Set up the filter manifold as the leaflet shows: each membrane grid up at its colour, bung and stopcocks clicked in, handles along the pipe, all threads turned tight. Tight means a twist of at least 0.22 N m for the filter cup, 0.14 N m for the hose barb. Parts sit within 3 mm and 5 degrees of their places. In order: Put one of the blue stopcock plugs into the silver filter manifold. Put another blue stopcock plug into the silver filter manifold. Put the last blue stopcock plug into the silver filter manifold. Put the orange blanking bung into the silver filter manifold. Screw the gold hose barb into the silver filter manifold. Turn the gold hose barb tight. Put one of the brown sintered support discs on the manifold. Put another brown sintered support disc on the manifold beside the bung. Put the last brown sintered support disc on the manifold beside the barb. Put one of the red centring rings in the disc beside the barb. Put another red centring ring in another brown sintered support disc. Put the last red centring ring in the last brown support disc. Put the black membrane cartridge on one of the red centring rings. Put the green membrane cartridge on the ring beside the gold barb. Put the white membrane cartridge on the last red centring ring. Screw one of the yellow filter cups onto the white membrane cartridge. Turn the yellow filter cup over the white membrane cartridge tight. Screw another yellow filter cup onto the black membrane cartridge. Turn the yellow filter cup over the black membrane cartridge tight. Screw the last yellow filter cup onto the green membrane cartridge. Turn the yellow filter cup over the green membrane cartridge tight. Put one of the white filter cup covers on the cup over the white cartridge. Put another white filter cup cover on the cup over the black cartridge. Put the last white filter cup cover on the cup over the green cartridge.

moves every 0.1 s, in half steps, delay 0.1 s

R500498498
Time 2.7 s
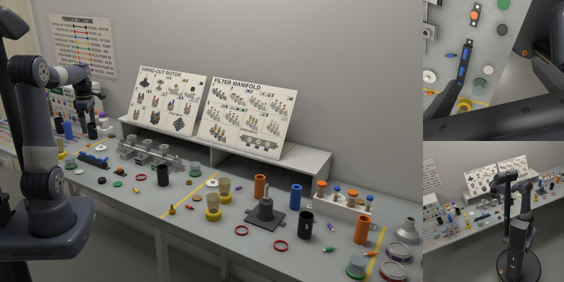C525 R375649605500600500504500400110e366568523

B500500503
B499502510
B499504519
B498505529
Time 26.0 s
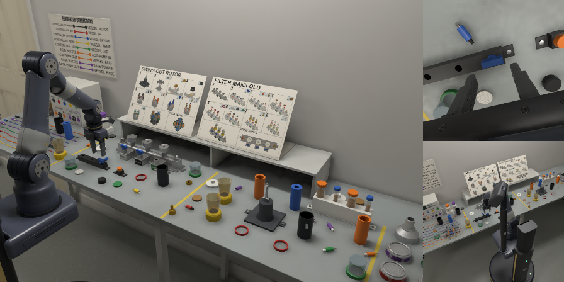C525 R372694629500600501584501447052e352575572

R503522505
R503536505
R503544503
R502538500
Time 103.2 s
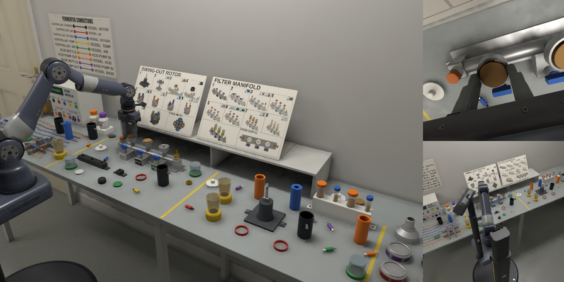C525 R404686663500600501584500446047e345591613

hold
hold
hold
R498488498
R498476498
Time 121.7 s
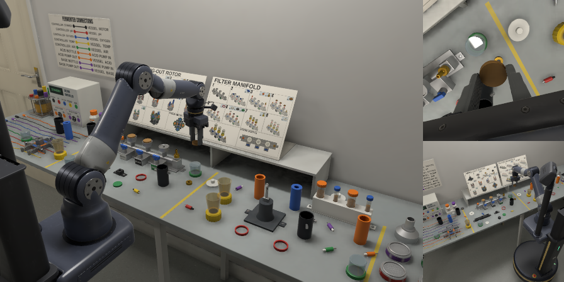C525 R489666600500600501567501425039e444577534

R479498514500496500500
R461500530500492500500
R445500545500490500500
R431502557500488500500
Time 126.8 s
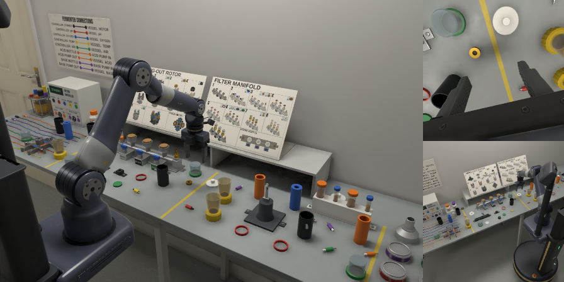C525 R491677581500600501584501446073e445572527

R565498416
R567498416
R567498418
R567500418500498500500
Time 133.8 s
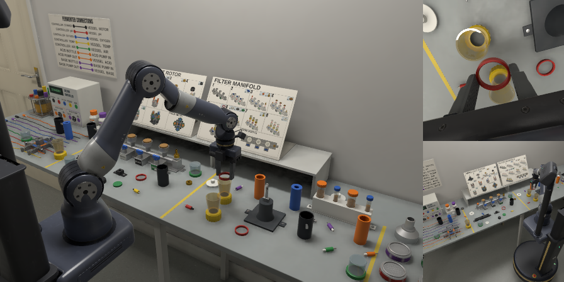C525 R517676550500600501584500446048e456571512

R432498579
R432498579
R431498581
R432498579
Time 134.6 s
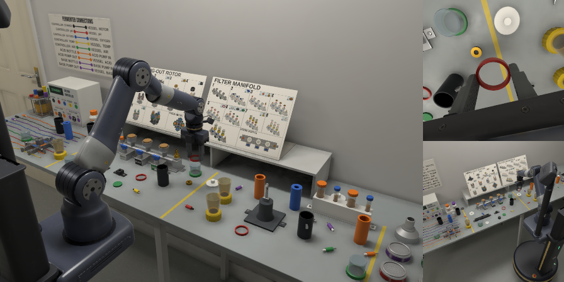C525 R487676587500600501584500446048e443573529

R431498581
R431500581
R434502580
R434500580
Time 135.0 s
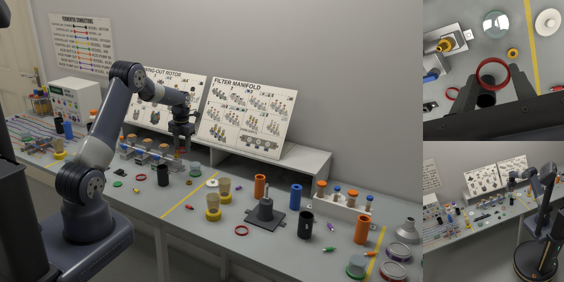C525 R471676605500600501584500446048e437577538

R434500580
R434502580
R437506574
R445508564
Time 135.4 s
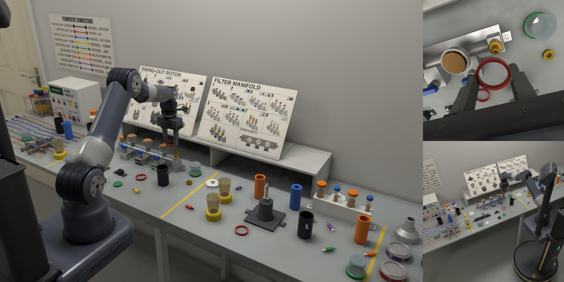C525 R457677624500600500584501446048e431586549

R461508547
R478508524
R492504509
hold
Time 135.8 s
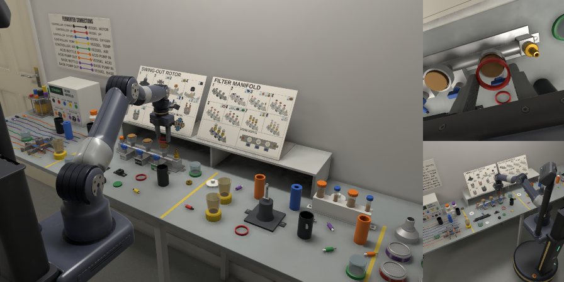C525 R448679635500600501584501446048e427594556

R500496498
hold
R500498498
hold
R503498497
R503498495
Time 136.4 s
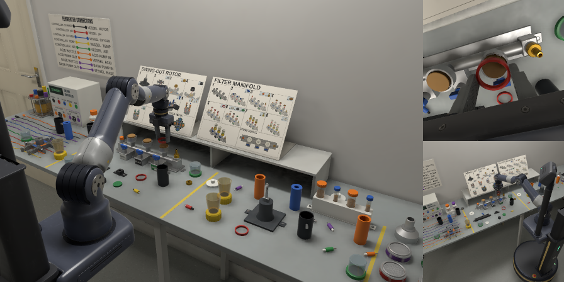C525 R447679635499600501584501446048e427594556

hold
hold
hold
R500508498
R501518496
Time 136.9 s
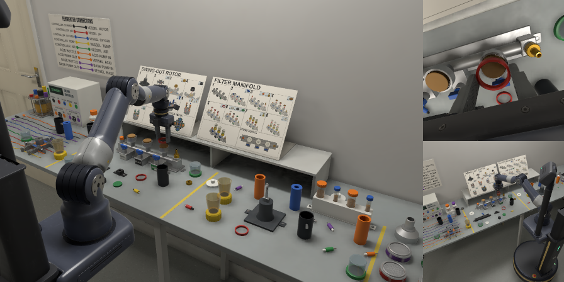C525 R448679635499600501584501446048e427594556

R501522496
R501520496
R501518496
R501514496
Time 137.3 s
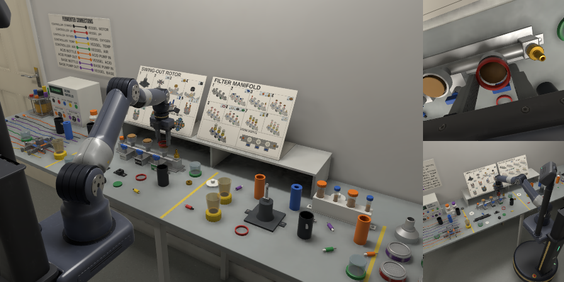C525 R448684635499600501584501446048e428595557

R500508498
hold
hold
R500500498
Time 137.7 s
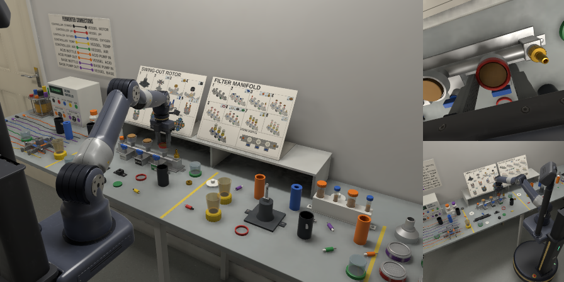C525 R448686635499600501584501446048e428596558

R500498498500500500516
hold
hold
R499498496
hold
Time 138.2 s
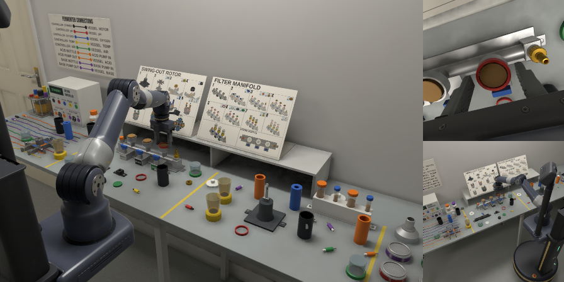C525 R448686635499600501584501446064e428597558

hold
hold
R500484498
R504472493
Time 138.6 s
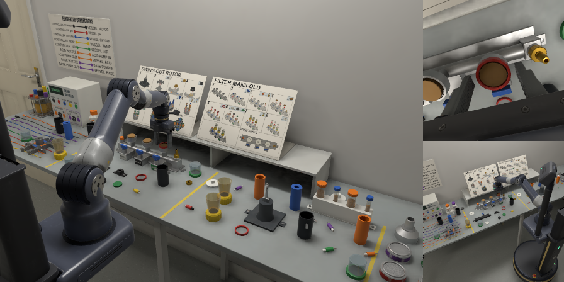C525 R448686635499600501584501446064e428596558

R519466469
R538468445500500500509
R553472425
R557482414
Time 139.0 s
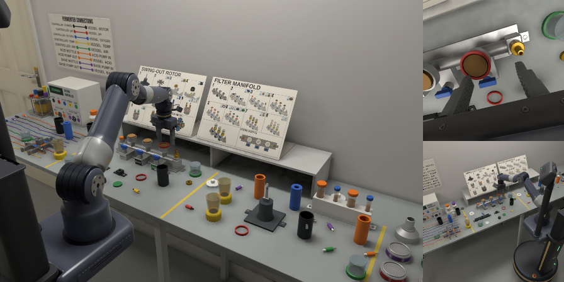C525 R453679627500600501584501446070e429589553

R558488410
R561492409
R561494409
R558494410
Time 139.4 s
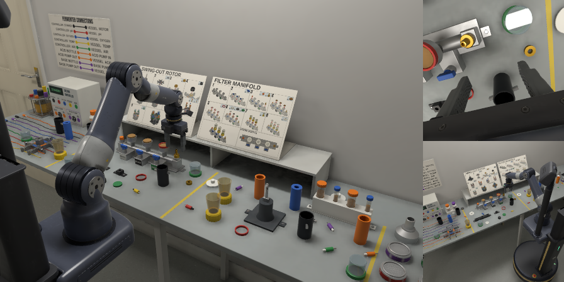C525 R466677607499600501584501446073e435578541

R559496408
R558498412
R560498411
R560498411
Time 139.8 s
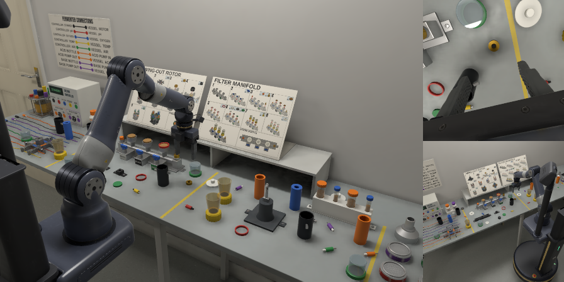C525 R479677588500600501584501446073e439571530

R561498409
R558498410
R558498412
R560500413
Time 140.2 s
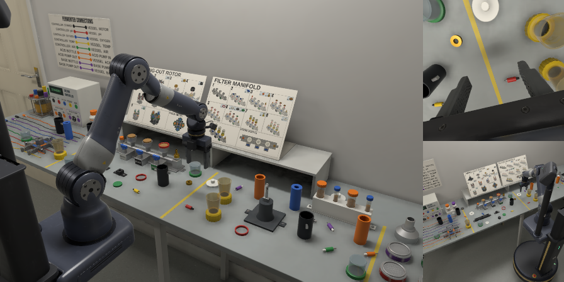C525 R493676568500600501584501446073e444568520

R562500411
R560500411
R558502410
R558506412
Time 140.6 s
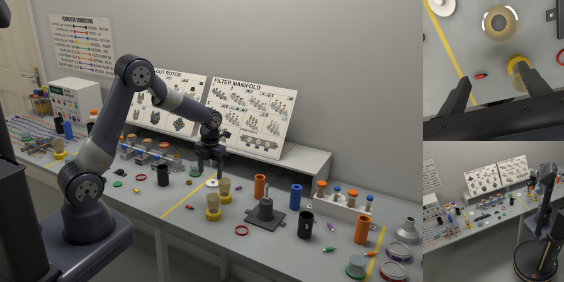C525 R506677548500600501584501446073e450567511

R560512413
R559516415
R557522416
R555532418
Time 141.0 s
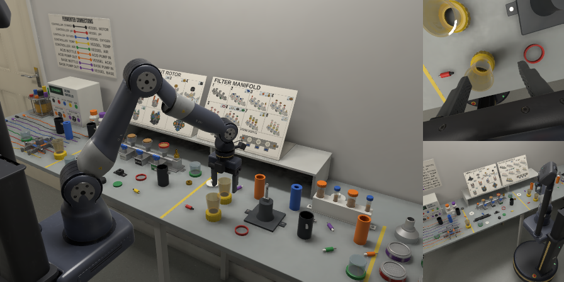C525 R519680529500600501584501446073e457568503

R551546423
R545558432
R534568448
R522572466
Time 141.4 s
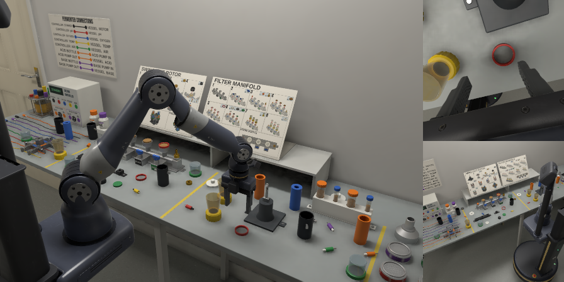C525 R530691513500600501584501446073e468575497

R510554484
R503534495
R498516500
R498504500
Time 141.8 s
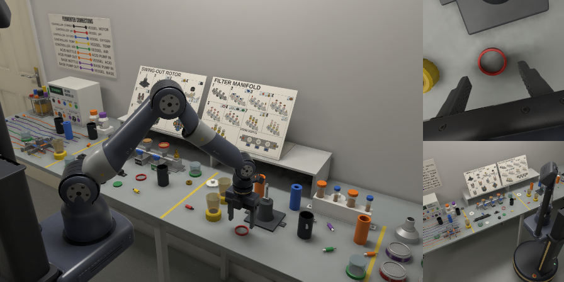C525 R533702509500600501584500446073e475582496

hold
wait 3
R496498501
hold
hold
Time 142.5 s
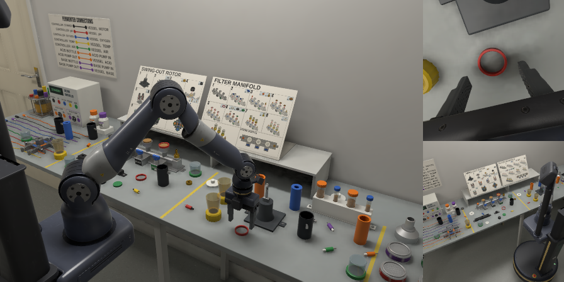C525 R532702509500600501584500446073e475582496

hold
R502508502
R503518505500498500500
R503528505
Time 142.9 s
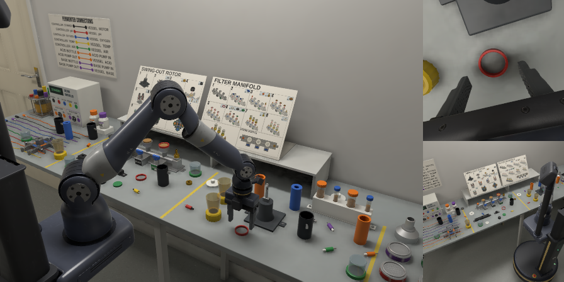C525 R532704510500600501584500446073e475583497

R503534503
R502530502
R500520500
R498508500
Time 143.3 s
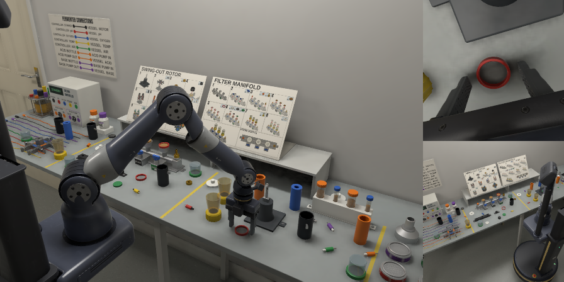C525 R533710511500600501585500447073e479587498

hold
hold
R500500500500500500468
hold
hold
